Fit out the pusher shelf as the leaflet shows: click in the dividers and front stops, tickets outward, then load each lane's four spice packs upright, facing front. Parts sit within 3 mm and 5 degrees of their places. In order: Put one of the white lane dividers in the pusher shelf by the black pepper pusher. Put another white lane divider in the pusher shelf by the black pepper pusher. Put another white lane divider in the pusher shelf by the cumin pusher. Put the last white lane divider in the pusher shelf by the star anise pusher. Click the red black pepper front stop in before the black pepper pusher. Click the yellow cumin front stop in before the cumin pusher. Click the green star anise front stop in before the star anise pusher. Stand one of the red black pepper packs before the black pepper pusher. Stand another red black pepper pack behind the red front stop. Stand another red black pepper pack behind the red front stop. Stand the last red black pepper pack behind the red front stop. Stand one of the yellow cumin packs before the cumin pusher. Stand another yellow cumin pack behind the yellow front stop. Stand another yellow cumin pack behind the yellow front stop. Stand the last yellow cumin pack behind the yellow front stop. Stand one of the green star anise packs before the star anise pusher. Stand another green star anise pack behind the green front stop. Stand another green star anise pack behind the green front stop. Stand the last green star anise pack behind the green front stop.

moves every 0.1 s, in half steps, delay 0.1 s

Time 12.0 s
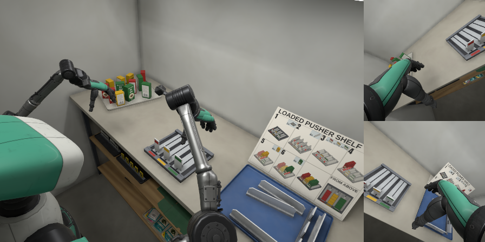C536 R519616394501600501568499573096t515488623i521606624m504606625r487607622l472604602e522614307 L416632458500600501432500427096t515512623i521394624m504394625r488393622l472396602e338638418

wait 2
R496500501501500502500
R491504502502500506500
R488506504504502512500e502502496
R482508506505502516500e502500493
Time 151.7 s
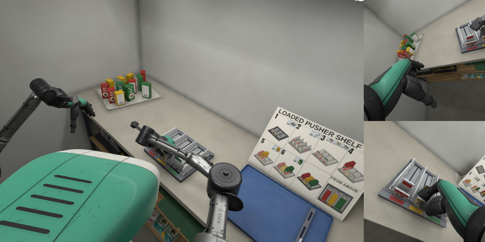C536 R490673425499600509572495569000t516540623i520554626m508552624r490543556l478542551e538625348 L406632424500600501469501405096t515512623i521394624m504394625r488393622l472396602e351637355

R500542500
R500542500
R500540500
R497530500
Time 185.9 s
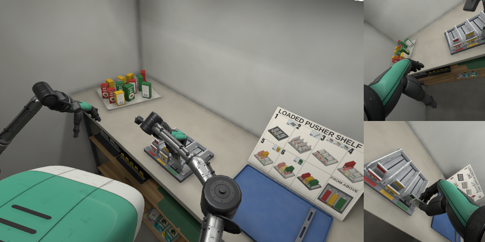C536 R502656409516598486567500575000t516537624i524553626m507552625r490543556l478542551e531614328 L413632417500600501458500409096t515512623i521394624m504394625r487393622l472396602e350637354

R479550496
R490538497500502500500
R496524498500502500500
R499514498
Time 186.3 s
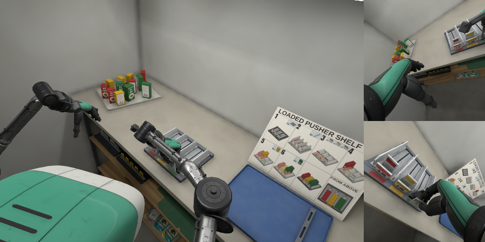C536 R498666408515598485570500571000t516537624i524553626m507552625r490543556l478542551e527620330 L413632418500600501458500409096t515512623i521394624m504394625r487393622l472396602e351637354

R499508498
hold
hold
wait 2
R512502509503500500500
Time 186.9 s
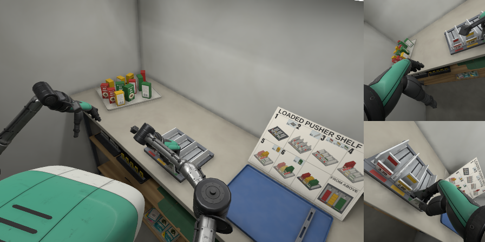C536 R498668408515598485570500571000t516537624i524553626m507552625r490543556l478542551e526621330 L413632418500600501458500409096t515512623i521394624m504394625r487393622l472396602e350637354

R522506516504500499500
R525506516
R519506516
R514506512501500502500
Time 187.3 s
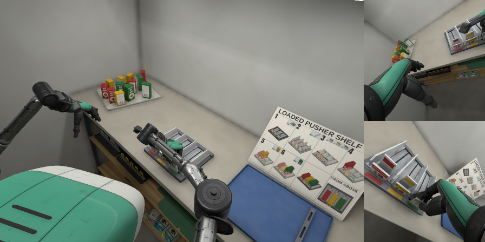C536 R501669410516598486570499571000t516537624i524553626m507552625r490543556l478542551e527621330 L413632417500600501459500409096t515512623i521394624m504394625r488393622l472396602e350637354

R508506507
R504508502
R501512502
R500514500
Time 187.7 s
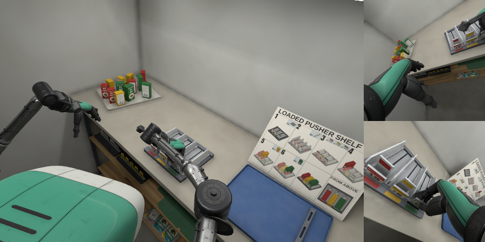C536 R503670412515598487570499571000t516537624i524553626m507552625r490543556l478542551e527622330 L413632417500600501458500409096t515512623i521394624m504394625r488393622l472396602e350637354

R500514500
R500512500
hold
hold
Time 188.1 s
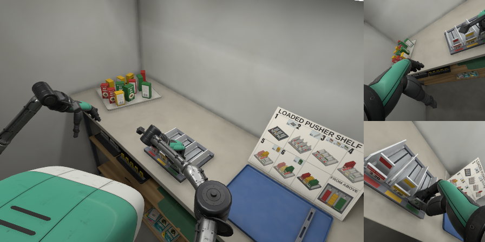C536 R503671412515598488570498571000t515537624i524552625m507552625r490543556l478542551e527623330 L413632417500600501458501409096t515512623i521394624m504394625r487393622l472396602e350637354

hold
hold
R501502502
R500494500
R498492501
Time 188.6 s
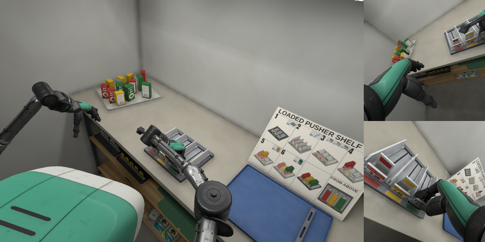C536 R503671412515598487570498571000t515537624i524552625m507552625r490543556l478542551e527623330 L413632417500600501458501409096t515512623i521394624m504394625r487393622l472396602e350637354

R497492500
R499498498i498493497m499494497
R500506497e500496500
R502512499
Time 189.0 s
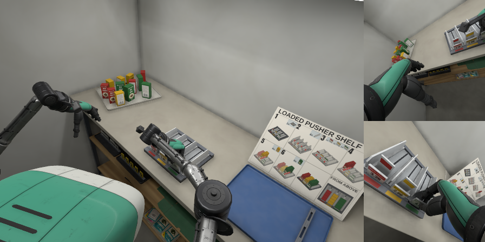C536 R502670412515598487570499571000t516537624i524552626m507552625r490543556l478542551e527623330 L413632417500600501459500409096t515512623i521394624m504394625r487393622l472396602e350637354

R501512502
R501510502
R501508502
hold
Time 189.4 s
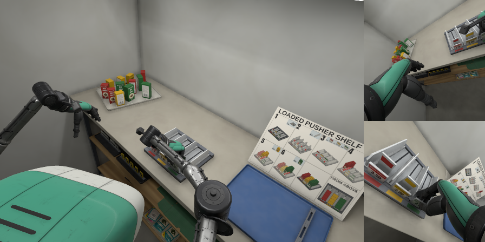C536 R502672412515598487570498571000t515537624i524552625m507552625r490543556l478542551e527623330 L413632417500600501458500409096t515512623i521394624m504394625r487393622l472396602e350637354

hold
hold
R502496499
R502488499
R502486499
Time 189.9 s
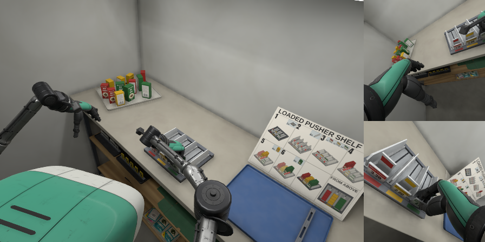C536 R502672412515598487570498571000t515537624i524552625m507552625r490543556l478542551e527623330 L413632417500600501458500409096t515512623i521394624m504394625r488393622l472396602e350637354

R502490496
R501498494
R500506497
R501512502
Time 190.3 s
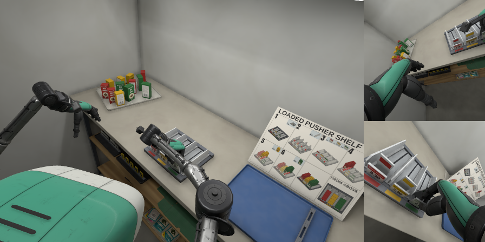C536 R502670411515598487570498571000t515537624i524552625m507552625r490543556l478542551e528622330 L413632417500600501459500409096t515512623i521394624m504394625r487393622l472396602e350637354

R501514502
R500512500
hold
R500510500
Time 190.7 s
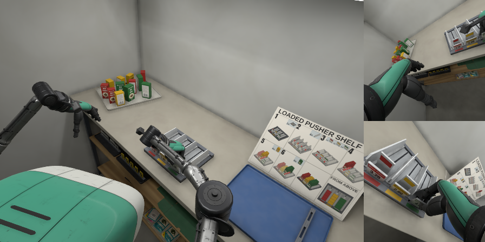C536 R503671411515598487570498571000t515537624i524552625m507552625r490543556l478542551e528623330 L413632417500600501458501409096t515512623i521394624m504394625r487393622l472396602e350637354

hold
hold
R501502502
R501494502
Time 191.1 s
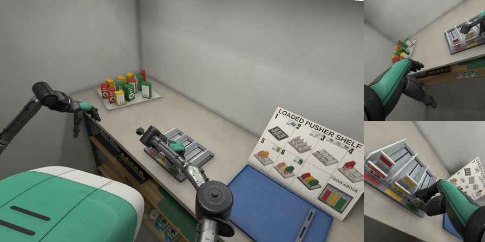C536 R503671411515598488570498571000t515537624i524552625m507552625r490543556l478542551e528623330 L413632417500600501458501409096t515512623i521394624m504394625r487393622l472396602e350637354

R504490505
R506490508
R504498505
R503508500
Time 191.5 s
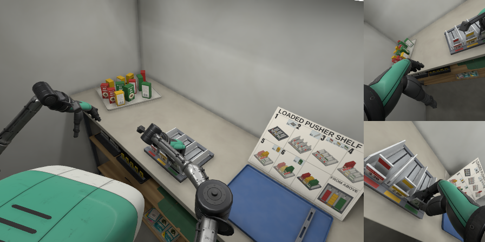C536 R503670412515598487570499571000t515537624i524552625m507552625r490543556l478542551e528622330 L413632417500600501459500409096t515512623i521394624m504394625r487393622l472396602e350637354

R503514500
R503514500
R501510502
R500510500
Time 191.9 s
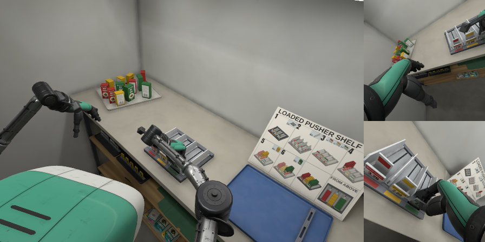C536 R504671412515598487570498571000t515537624i524552625m507552625r490543556l478542551e528623330 L413632417500600501458501409096t515512623i521394624m504394625r488393622l472396602e350637354

R500510500
hold
hold
R500508500502500503500
